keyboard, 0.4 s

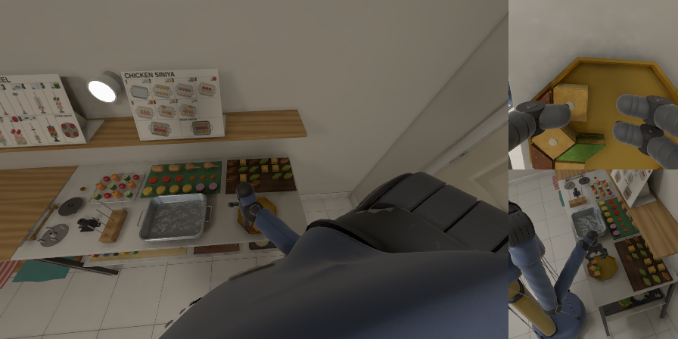R -43 896 381, 0 100 0, 0 0 100, 42, tips 0 -33 159, 15 32 160, -15 31 160. Base. Head -29 52. Camera 949, 0 78 62, 100 0 0

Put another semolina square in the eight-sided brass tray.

> a6 w51
